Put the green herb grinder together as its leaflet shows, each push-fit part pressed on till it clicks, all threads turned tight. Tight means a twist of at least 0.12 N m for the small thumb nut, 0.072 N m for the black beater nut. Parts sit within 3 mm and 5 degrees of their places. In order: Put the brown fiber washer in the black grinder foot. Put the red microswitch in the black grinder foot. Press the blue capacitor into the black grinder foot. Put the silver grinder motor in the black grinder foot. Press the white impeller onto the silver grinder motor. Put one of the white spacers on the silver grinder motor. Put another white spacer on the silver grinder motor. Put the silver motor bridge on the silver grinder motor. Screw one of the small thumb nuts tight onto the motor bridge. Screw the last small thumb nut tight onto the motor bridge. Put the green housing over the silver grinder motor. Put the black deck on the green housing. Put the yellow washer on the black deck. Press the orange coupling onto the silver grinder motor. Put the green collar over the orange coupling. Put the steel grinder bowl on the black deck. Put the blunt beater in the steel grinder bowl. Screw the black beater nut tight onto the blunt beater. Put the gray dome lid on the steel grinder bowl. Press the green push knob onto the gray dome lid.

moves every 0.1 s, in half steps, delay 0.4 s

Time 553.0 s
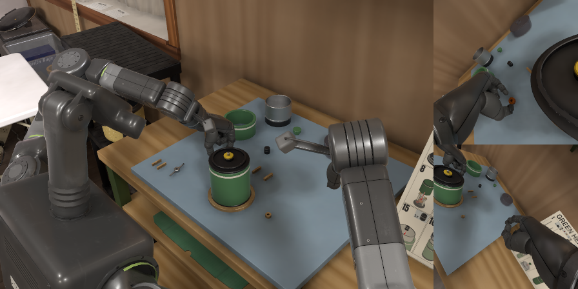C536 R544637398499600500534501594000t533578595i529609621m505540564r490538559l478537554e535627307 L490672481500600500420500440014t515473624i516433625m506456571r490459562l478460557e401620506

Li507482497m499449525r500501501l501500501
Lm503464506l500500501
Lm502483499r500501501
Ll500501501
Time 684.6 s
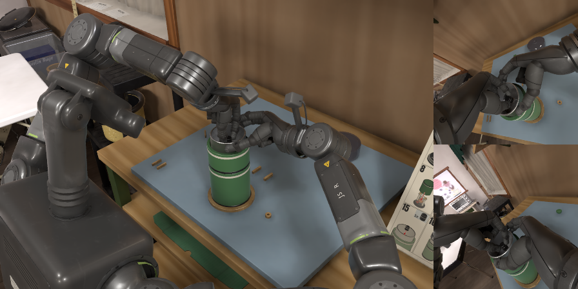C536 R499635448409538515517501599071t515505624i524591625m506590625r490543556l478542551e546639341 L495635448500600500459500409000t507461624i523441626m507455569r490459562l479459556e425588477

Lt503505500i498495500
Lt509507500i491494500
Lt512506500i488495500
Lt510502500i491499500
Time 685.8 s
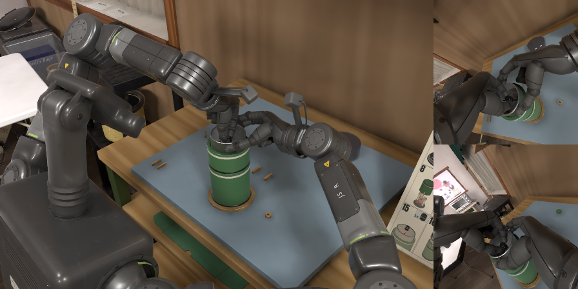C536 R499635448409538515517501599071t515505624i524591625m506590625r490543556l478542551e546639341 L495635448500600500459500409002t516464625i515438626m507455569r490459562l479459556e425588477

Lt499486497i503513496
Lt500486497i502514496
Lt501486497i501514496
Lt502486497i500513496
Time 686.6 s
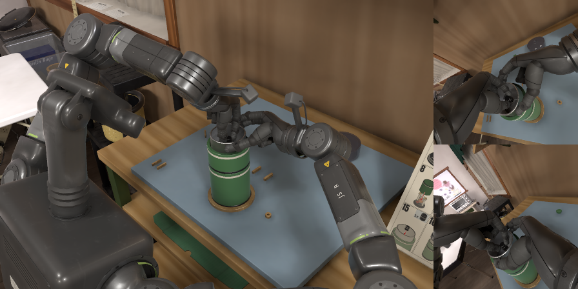C536 R499635448409538515517501599071t515505624i524591625m506590625r490543556l478542551e546639341 L495635448500600500459500409000t507461625i523441626m507455569r490459562l479459556e425588477

Lt507506500i494494500
Lt512507500i489494500
Lt512505500i490496500
Lt507499499i494502499
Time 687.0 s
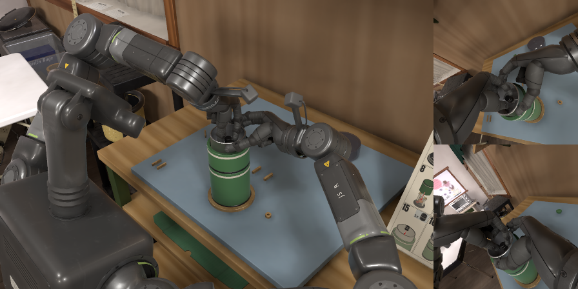C536 R499635448409538515517501599071t515505624i524591625m506590625r490543556l478542551e546639341 L495635448500600500459500409000t502462625i528440626m507455569r490459562l479459556e425588477

Lt503491498i499509498
Lt501486497i501514497
Lt498488497i502513497
hold
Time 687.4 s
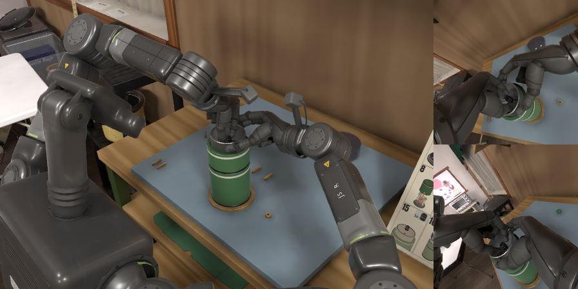C536 R499635448409538515517501599071t515505624i524591625m506590625r490543556l478542551e546639341 L495635448500600500459500409008t516468624i516434625m507455569r490459562l479459556e425588477

Lt498489497
Lt498488497i503513497
Rt502519499i498490500m501491499 Lt498487497i504513496
Lt498487497
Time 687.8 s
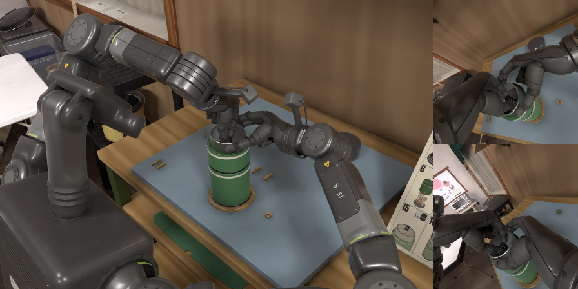C536 R499635448409538515517501599071t515505624i524591625m506590625r490543556l478542551e546639341 L495635448500600500459500409003t516464624i516438625m507455569r490459562l479459556e425588477

Lt499486497i503514496
Lt500486497
Lt501486497i501514496
Lt497498500i503502500
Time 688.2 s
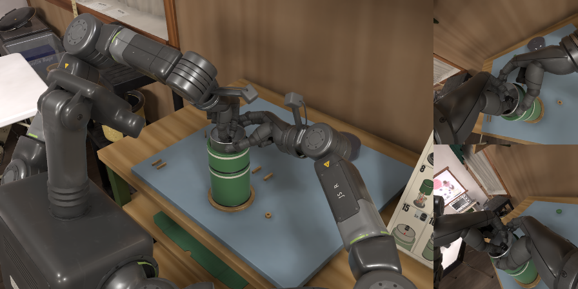C536 R499635448409538515517501599071t516505624i523591625m506590625r490543556l478542551e546639341 L495635448500600500459500409002t512463625i519439626m507455569r490459562l479459556e425588477

Lt496500500i503500500
Lt496502500i504498500
Lt499503499i502496499
Lt504506500i497494500
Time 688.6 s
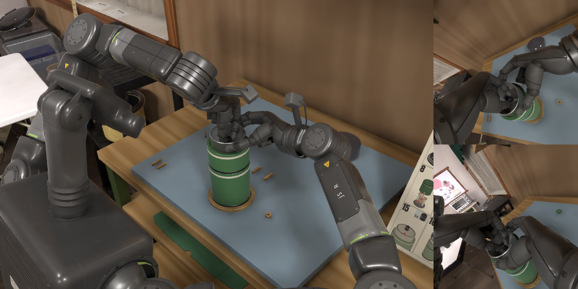C536 R499635448409538516517500599071t516505624i523592625m507590625r490543556l478542551e546639341 L495635448500600500459500409000t506461625i525442626m507455569r490459562l479459556e425588477

Lt510507500i491494500
Lt512505500i488496500
Lt509501499i492500499
Lt505494499i497506499
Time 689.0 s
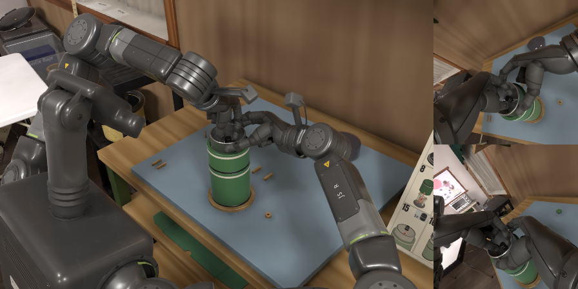C536 R499635448409538515517500599071t516505624i523591625m507590625r490543556l478542551e546639341 L495635448500600500459500409002t504464624i527438625m507455569r490459562l479459556e425588477

Lt502488498i501511498
Lt501486497i502513497
Lt498489497i502513497
Lt497489497
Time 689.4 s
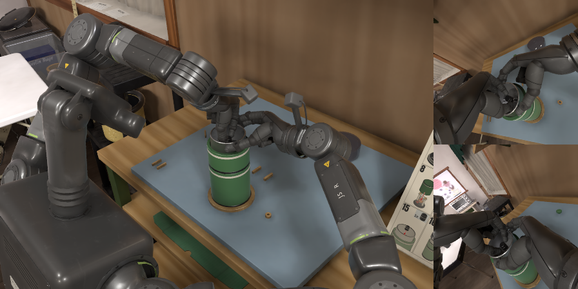C536 R499635448409538515517500599071t516505624i523591625m507590625r490543556l478542551e546639341 L495635448500600500459500409006t516466624i515436625m507455569r490459562l479459556e425588477

Li502513496
L496500500t497488496i503513496
Lt498487496i504513496
Lt498486497i504513496
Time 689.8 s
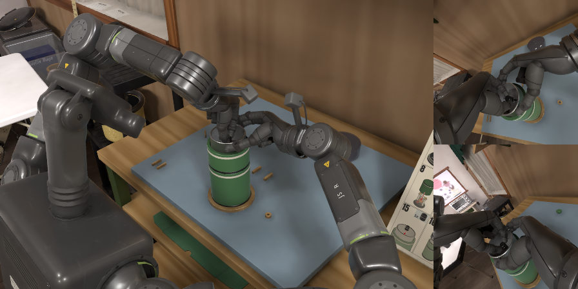C536 R499635448409538515517500599071t516505624i523591625m507590625r490543556l478542551e546639341 L495635448500600500459500409002t515464625i516438626m507455569r490459562l479459556e425588477

Lt500486497i503514496
Lt501486497
Lt503486497i500513496
Lt497499500i503500500
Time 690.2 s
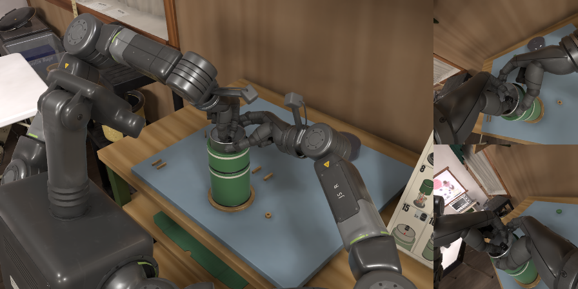C536 R499635448409538516517500599071t516505624i523591625m507590625r490543556l478542551e546639341 L495635448500600500459500409001t510463624i521439626m507455569r490459562l479459556e425588477

Lt495502500i504498500
Rt500519499i500490501m500492500 Lt497503500i503496500
Lt501505500i498495500
Lt508507500i493494500
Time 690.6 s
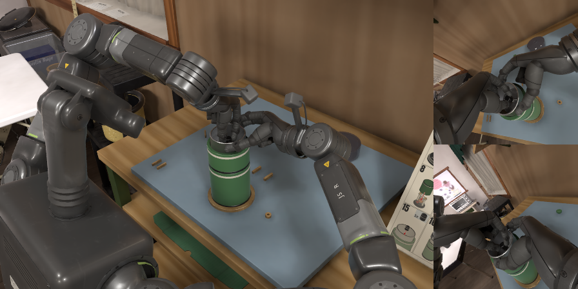C536 R499635448409538516517500599071t516505624i523591625m507590625r490543556l478542551e546639341 L495635448500600500459500409000t505460625i525443625m507455569r490459562l479459556e425588477

Lt512506500i488495500
Lt511503500i490498500
Lt506497499i495503499
Lt503490498i500510498
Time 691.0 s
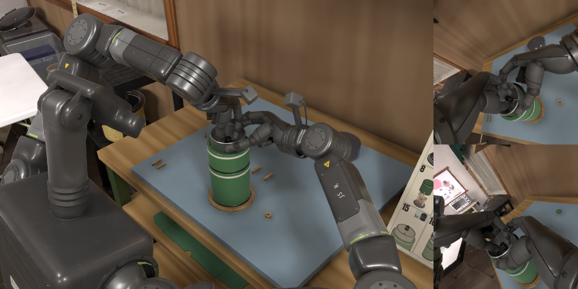C536 R499635448409538515517501599071t515505624i524592626m507590625r490543556l478542551e546639341 L495636448500600500459500409003t504464625i526438625m507455569r490459562l479459556e425588477

Lt501486497i502514497
Lt498489497i502513497
hold
Lt498489497
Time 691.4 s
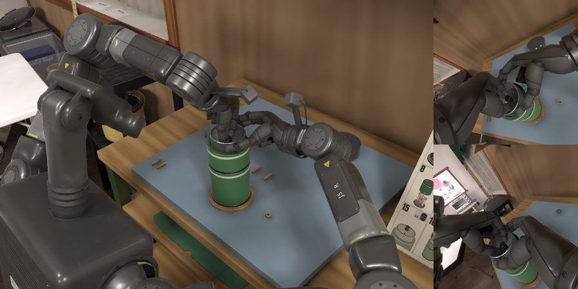C536 R499635448409538515517501599071t515505624i524592626m507590625r490543556l478542551e546639341 L495636448500600500459500409006t516466624i515436625m507455569r490459562l479459556e425588477

Lt498488496i504513496
Lt497487497
Li504514496
Lt499486497
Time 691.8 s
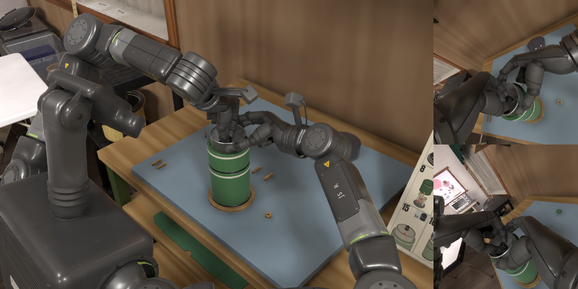C536 R499635448409538515517501599071t515505624i524592626m507590625r490543556l478542551e546639341 L495635448500600500459500409002t515464624i515438625m507455569r490459562l479459556e425588477

Lt501486497i502514496
Lt502486497
Lt497498500i502502500
Rt502519499i498489500m499491499 Lt496501500i503498500
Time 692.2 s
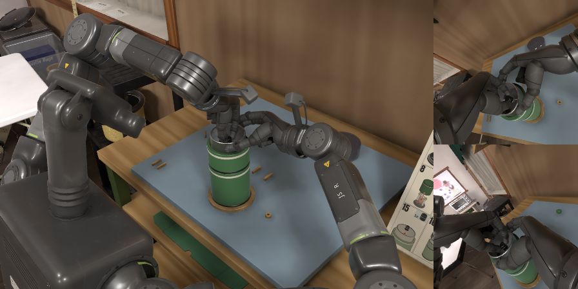C536 R499635448409538515517501599071t515505624i524592626m507590625r490543556l478542551e546639341 L495635448500600500459500409000t510462625i521439626m507455569r490459562l479459556e425588477

Lt496502500i504498500
Lt500504500i501496500
Lt505506500i495494500
Lt511507500i489494500
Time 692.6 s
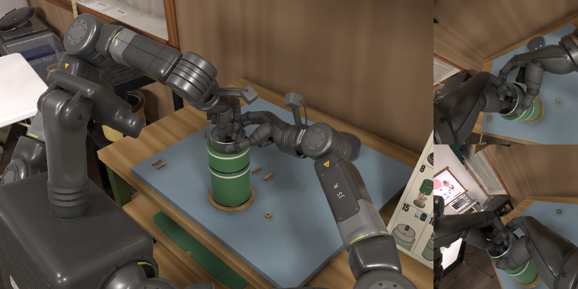C536 R499635448409538515517501599071t515505624i524592626m506590625r490543556l478542551e546639341 L495635448500600500459500409000t504461625i526441626m507455569r490459562l479459556e425588477

Lt512505500i489496500
Lt508500499i493501499
Lt504493498i498507498
Lt501487497i501513497
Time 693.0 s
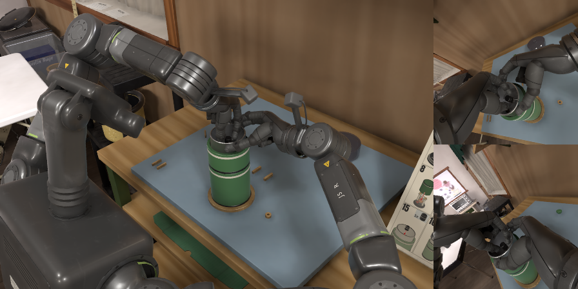C536 R499635448409538515517500599071t515505624i523592625m506590625r490543556l478542551e546639341 L495636448500600500459500409006t508466625i522435626m507455569r490459562l479459556e425588477

Lt501487497i502514497
Lt498489497
hold
Lt497489497i503513496
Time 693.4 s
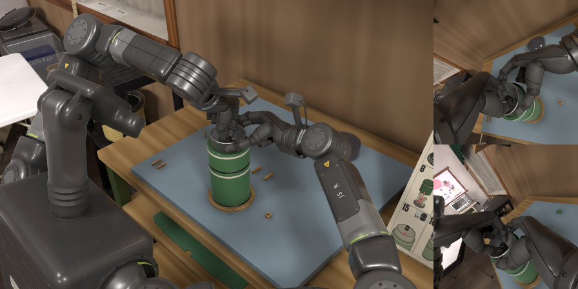C536 R499635448409538515517500599071t516505624i523591625m506590625r490543556l478542551e546639341 L495636448500600500459500409004t516464624i515437625m507455569r490459562l479459556e425588477

Lt497488497i504513496
Lt498487497i505513496
Lt499486497i504514496
Lt500486497
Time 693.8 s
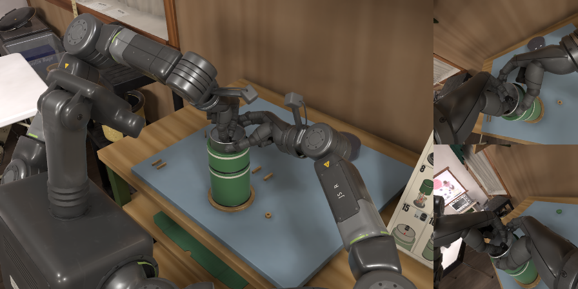C536 R499635448409538516517500599071t516505624i523591625m506590625r490543556l478542551e546639341 L495635448500600500459500409002t514464624i516438625m507455569r490459562l479459556e425588477

Lt502486497i500513496
Li499513496
Lt497500500i503500500
Lt495502500i504498500
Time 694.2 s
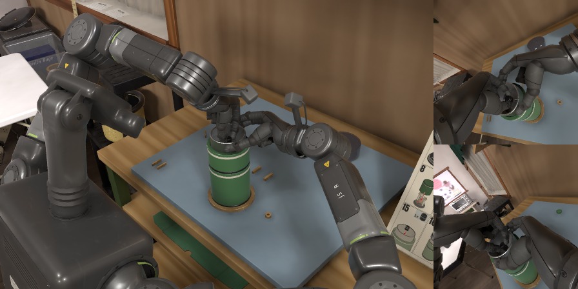C536 R499635448409538516517500599071t516505624i523592625m506590625r490543556l478542551e546639341 L495635448500600500459500409000t508461625i523441625m507455569r490459562l479459556e425588477

Rt500519499i500490500 Lt497503500i503496500
Lt503505500i498495500
Lt509507500i492494500
Lt512506500i488495500
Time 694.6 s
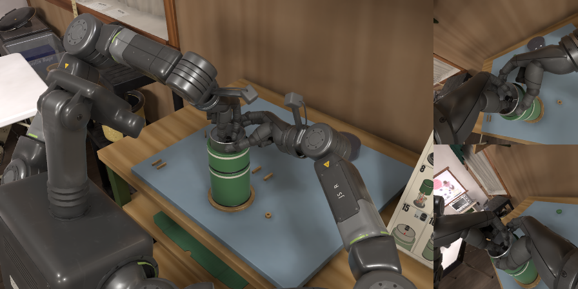C536 R499635448409538516517500599071t516505624i523592625m506590625r490543556l478542551e546639341 L495635448500600500459500409000t505461625i526442625m507455569r490459562l479459556e425588477

Lt510502500i491498500
Lt505496499i496505499
Lt502489498i500511498
Lt501486497i502514497
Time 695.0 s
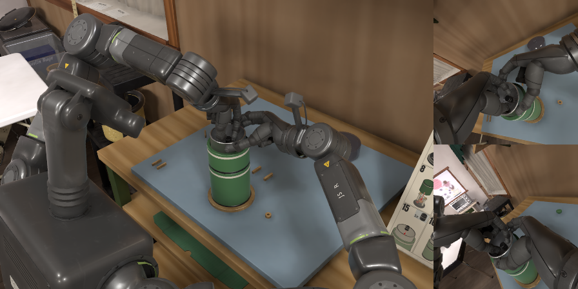C536 R499635448409538515517500599071t515505624i524592625m506590625r490543556l478542551e546639341 L495636448500600500459500409007t509466625i522435625m507455569r490459562l479459556e425588477

Lt498489497i502513497
hold
Lt497489496i502513496
Lt497488496i503513496
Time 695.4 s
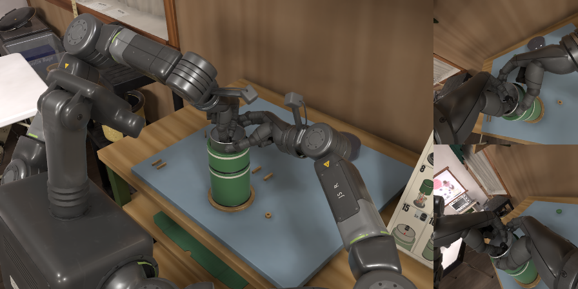C536 R499635448409538515517501599071t515505624i524591625m506590625r490543556l478542551e546639341 L495636448500600500459500409003t516464624i515438625m507455569r490459562l479459556e425588477

Lt497487497i504513496
Lt498486497i504514496
Li503514496
Lt501486497i502514496
